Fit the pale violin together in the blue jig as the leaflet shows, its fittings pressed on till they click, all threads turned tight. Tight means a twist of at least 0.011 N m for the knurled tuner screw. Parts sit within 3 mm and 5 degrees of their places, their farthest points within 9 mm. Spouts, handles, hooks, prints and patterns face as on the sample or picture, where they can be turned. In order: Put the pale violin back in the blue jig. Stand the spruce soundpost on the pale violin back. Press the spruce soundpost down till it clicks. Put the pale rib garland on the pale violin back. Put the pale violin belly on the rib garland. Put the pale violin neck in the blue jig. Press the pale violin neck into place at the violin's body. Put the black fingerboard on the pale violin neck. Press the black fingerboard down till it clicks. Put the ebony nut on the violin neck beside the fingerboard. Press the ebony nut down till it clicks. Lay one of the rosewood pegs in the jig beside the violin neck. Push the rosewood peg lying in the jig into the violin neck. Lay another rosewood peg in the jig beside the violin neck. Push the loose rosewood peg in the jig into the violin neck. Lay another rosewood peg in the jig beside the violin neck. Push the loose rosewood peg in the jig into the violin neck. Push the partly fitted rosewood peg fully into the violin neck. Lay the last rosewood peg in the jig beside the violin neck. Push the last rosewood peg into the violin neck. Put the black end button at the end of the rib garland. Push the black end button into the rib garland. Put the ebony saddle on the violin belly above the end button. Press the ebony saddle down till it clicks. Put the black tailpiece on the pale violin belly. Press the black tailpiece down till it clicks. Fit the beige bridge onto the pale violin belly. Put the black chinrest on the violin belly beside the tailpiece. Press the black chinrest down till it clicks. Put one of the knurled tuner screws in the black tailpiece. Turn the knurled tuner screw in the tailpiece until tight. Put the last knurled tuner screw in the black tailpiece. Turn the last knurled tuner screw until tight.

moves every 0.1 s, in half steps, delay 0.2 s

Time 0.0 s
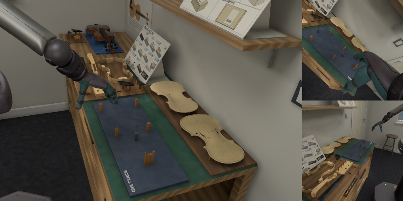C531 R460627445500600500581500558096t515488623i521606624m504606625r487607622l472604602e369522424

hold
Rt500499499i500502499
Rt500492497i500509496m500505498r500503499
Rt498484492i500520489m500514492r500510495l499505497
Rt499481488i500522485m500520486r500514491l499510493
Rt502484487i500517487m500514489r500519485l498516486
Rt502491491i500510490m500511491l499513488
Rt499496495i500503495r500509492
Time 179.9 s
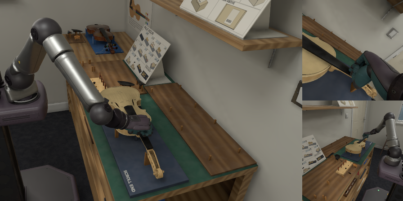C531 R505667455527594521587467537000t521544580i517548625m506543574r490540566l477539560e413577476

R497430500
R497436500
R497450500
R499468502
hold
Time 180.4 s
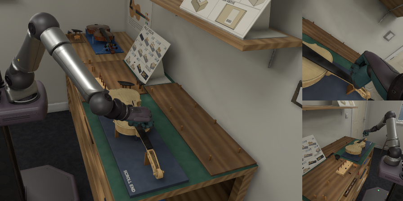C531 R505656455527594521587467537000t521544580i517548625m506543574r490540566l477539560e409573480

hold
hold
hold
hold
Rt500500508i499509502
Rt498492529i498527504
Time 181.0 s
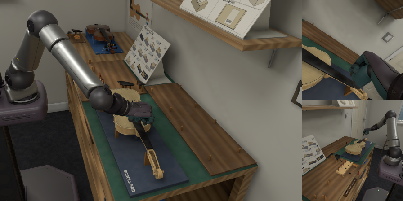C531 R505653455527594521587467537000t521544580i517548625m506543574r490540566l477539560e409572480

Rt496468542i498545502l501500500
Rt494449532i499546497
Rt496455513i500530495l501500500
Rt498473500
hold
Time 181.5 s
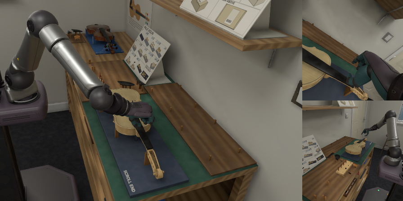C531 R505653455527594521587467537051t516505625i515598626m506543574r490540566l478539560e409572480

hold
hold
Re510502510
Re523504526
Re533508539
Re539510547
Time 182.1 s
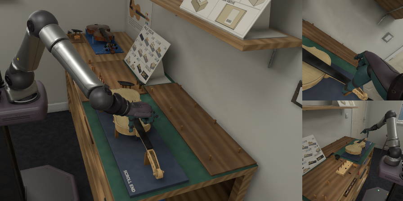C531 R505653455527594521587467537071t515488623i515605624m506543574r490540566l478539560e410573482

Re542514549
R497498500e544518551
Re544522551
Re545526549
Re547530550
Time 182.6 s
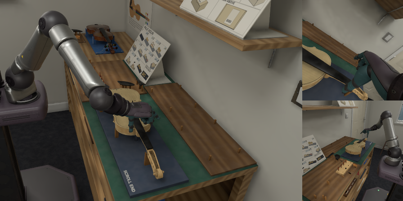C531 R505653455527594521587467537071t515488623i515605624m506543574r490540566l478539560e416574489

Re547532550
Rt500502501i500499501e548538549
R494498508t500516501i500488501e536530544
R486498517t500511501i500488501e517512539
R473498537499500502500t500512500i500486500
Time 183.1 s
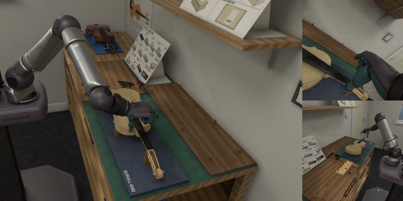C531 R505653455527594521587467537069t515489623i515603624m506543574r490540566l478539560e427582501

R459496557497500503500i500487500
R445496581496500505500t500505498i500487500
R434498601495500506500t500511500i500487501e435444574
R424498613495500506500t500513500i500489500e420440580
R419498620495500506500t500512500i500495500
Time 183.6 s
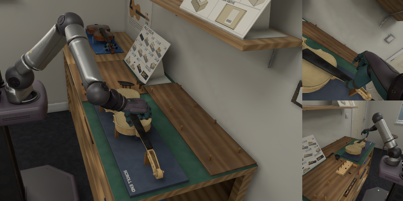C531 R499653464525595519588469537041t515506624i515580625m506543574r490540566l478539560e421575512

R416498620497500507500t500510500i500497500
R416500620495500509500t501500500i500495499r500500499
R418500621495500509500t501505499i501489498m500500498r500500497l501500498e367442537
R418500621494500508500t500501500i500498500m500501500r501500500l501500500e355446517
R417500623495500506500t500508499i500495499m500500499r500500499l500500499
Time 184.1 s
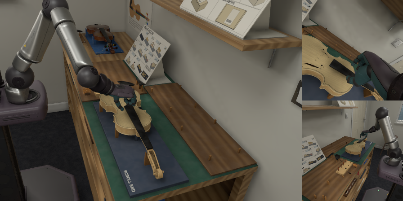C531 R483653488521596516589474537022t515519624i515570625m506543574r490540566l478539560e399563524

R416500620497500507500t499501501i499506501m500500501r500500501l500500501
R416500620497498507500m500500501
R416502620495498509500r500500501
R419502620494500508500t500499500
R423498618495500506500
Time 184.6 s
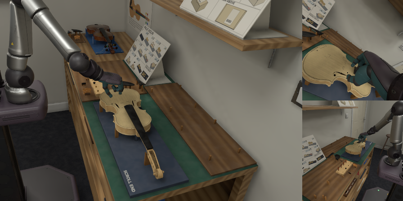C531 R467653513516598513590481538019t515523625i515571625m506544574r490540566l479539559e367554513

R428494614495500503500
R431492611496500502500e442510474
R429494610495500503500e449508500
R427496610496500505500e456506513
R425498612495500506500e462504518
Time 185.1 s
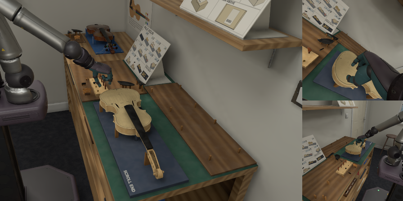C531 R451653536511599509591486539020t515522625i515571625m506544574r490540566l479539560e351555499

R423500615495502506500e468504523
R422500619495502506500e476502527
R419498623495502506500
R418500624497500507500
R418506624497500507500
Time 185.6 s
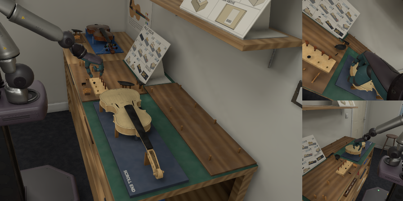C531 R436653558507600505592491539020t515522625i515571625m506544574r490540566l479539560e345556504

R421516621497500507500
R424538613497500507500
R430558603498500506500
R443582587501500506500e714502536
R454598573
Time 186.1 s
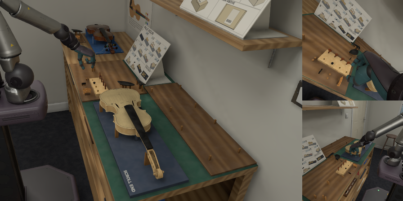C531 R421657582503600500592498539020t515522625i515571625m506544574r490540566l479539560e357554509

R466606558
R475602541503500500500
R482582526500500500500
R487558516
R492532507
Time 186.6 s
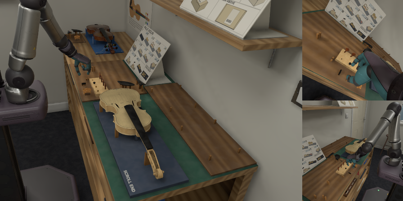C531 R413676594500600500592500538020t515522625i515571625m506544574r490540566l479539560e394560522

hold
hold
hold
hold
hold
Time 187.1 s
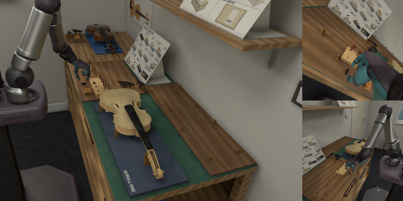C531 R412682596500600500592500538020t515522625i515571625m506544574r490540566l479539560e398563527

hold
hold
hold
R501498496
R502498494
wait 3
R500500497
R498508499
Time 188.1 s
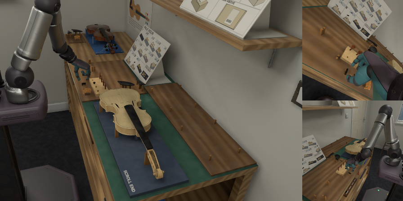C531 R412682596500600500592500538020t515522625i515571625m506544574r490540566l479539560e398562526

R498518499
R498530499
R500536497
R500534497
R498528499
hold
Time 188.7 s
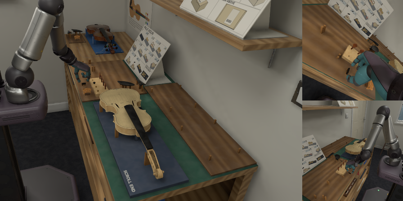C531 R412686596500600500592500538020t515522625i515571625m506544574r490540566l479539560e402565531

R500508497
hold
hold
hold
R497498497
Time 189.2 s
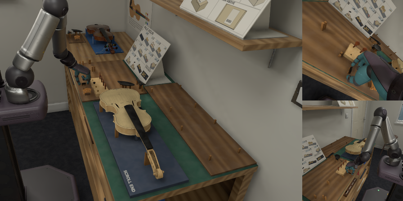C531 R412689596500600500592500538020t515522625i515571625m506544574r490540566l479539560e404567532

R496498499t500506500i500495500
hold
Rt500506500i500495500
Rt500505500i500495500
Rt500505500i500495500
Rt500501499i500498499
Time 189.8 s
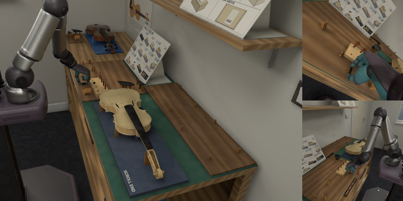C531 R412689596500600500592500538012t515529625i515567626m506544574r490540566l479539560e404567533

Rt500505498i501494498m500500499r500500499l500500499
Rt500507498i501492498m500500497r500500497l501500497
Rt501508498
Rm500500497r500500497l501501497
Ri501494498m500500497r500500497
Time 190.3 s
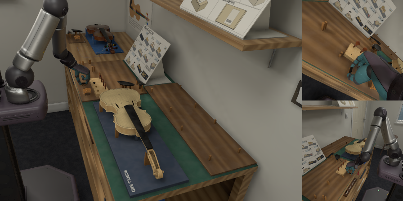C531 R412689596500600500592500538010t515529624i515564625m507544572r490540564l479539557e404567533

Rm500500497l500500498
Rm500500497r500500497l500500498
hold
Rm500500497r500501498l500501498
hold
R500486497
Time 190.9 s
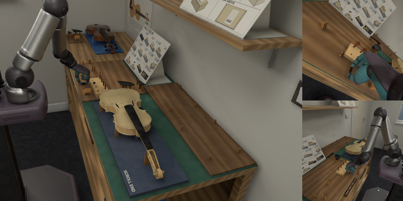C531 R412689596500600500592500538009t515530624i515565625m507544567r490540559l479540554e404567533

R500470497m500501499r500501499l500501499e483484473
R503444490e459468449
R511420480e432454425
R519398467
R528384453
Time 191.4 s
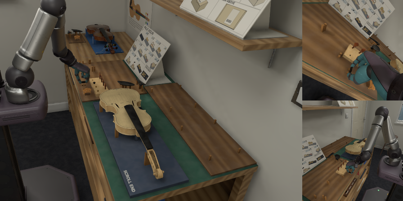C531 R412684595500600500592500538010t515530624i515565625m507545565r490542558l478541552e398563526

R532386444
R535394438499498502500
R543408427e290492464
R555420416500498500500e321506477
R566436402e374514478
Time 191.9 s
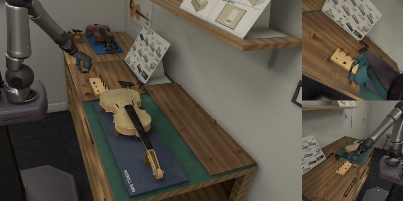C531 R418663585499600499592501538010t515530624i515565625m507545565r490542558l478541552e363554510

R573456390e424512477
R577476379e462506480
R579490376501500498500
R580496372
R580500372
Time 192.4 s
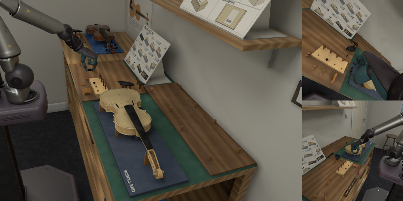C531 R431653565499600500592501539010t515530624i515565625m507545565r490542558l478541552e346556506

R581500370
R581500370
R581500370
R580500372
R582500373
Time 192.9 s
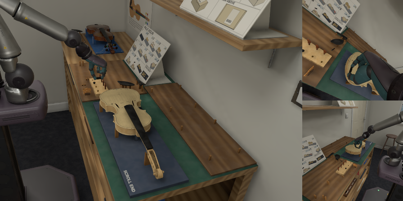C531 R447653540499600500592500538010t515530624i515565625m507545565r490542558l478541552e352555505

R580500372
R580500372
R580500372
R582500373
R580500375
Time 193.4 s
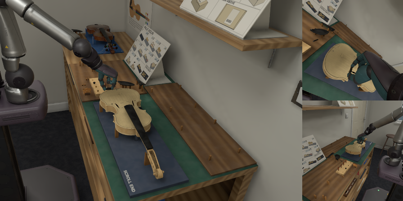C531 R463653515499600500592501538010t515530624i515565625m507545565r490542558l478541552e368554511

R580498375
R579498373
R579500373
R579500373
R577500375
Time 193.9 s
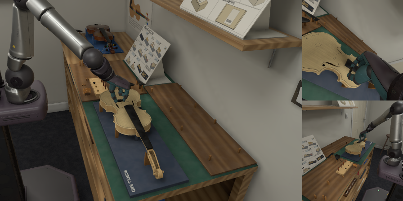C531 R480653490500600500592500538010t515530624i515565625m507545565r490542558l478541552e390558512

R577500375
R577500375
R577500375
R575510378
R572526381
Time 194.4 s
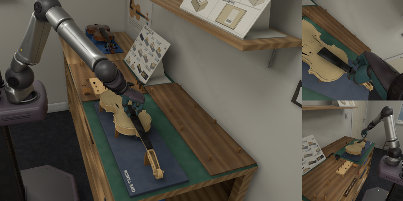C531 R496653465500600500592500539010t515530624i515565625m507545565r490542558l478541552e411568502

R565544393501500498500
R555560413
R539560436
R524552458
R514536476
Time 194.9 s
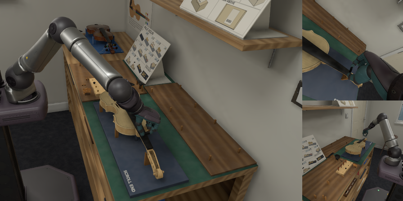C531 R509660444500600500592500539010t515530624i515565625m507545565r490542558l478541552e426584487

hold
R501508496
hold
hold
hold
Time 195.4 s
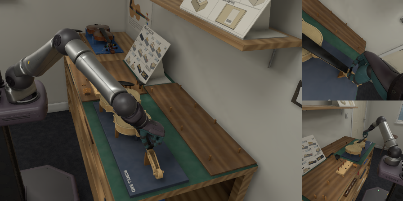C531 R512666439500600500592500539010t515530624i515565625m507545565r490542558l478541552e428588484

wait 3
R496496502
R495496503
hold
R496498505
hold
hold
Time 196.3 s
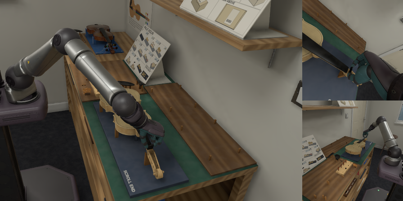C531 R512666440500600500592500539010t515530624i515565625m507545565r490542558l478541552e428587484

hold
R498504499502500501500
R498512499
R498516499504500501500
R499516502
R497512503
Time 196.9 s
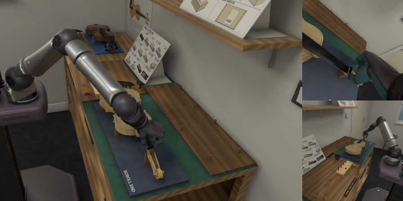C531 R512668440500600501592500539010t515530624i515565625m507545565r490542558l478541552e428588483

R496510505500500500500
R496508505
R496506505
R497504503
hold
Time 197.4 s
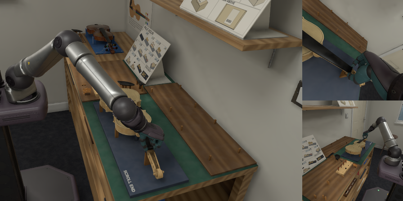C531 R512670440499600502592500539010t515530624i515565625m507545565r490542558l478541552e429589483

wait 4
R496498502
hold
Rt500505499i501495499
Rt500502500i500498500
Rt500499500i500501500
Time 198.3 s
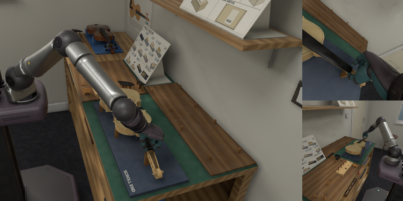C531 R512671440499600502592500539010t515530624i515565625m507545565r490542558l478541552e429589483

R497498500t500497500i500503500
Rt500497500i500503500
hold
Rt500498500m500499504r500499503l501498502
Rt500498500m500499507r500497503l501498503
R497496500m500499507r500499506l500499502
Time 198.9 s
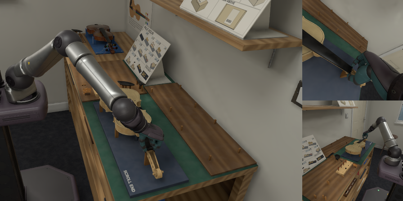C531 R512671440499600502592500539015t515527624i515568625m507545565r490542558l478541552e429589483

R497490500m499500505l500499505
R497482500
R497472500m500500502r500500502
R497466500r500500502l500500502
R499466502m500500501
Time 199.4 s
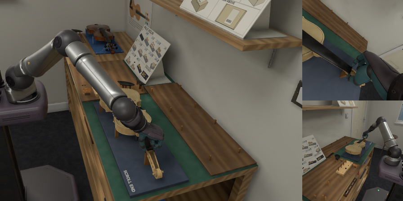C531 R512669440499600502592500539016t515525624i515569625m506544573r490540564l479539558e428588483

R499470502
R499478502
hold
hold
hold
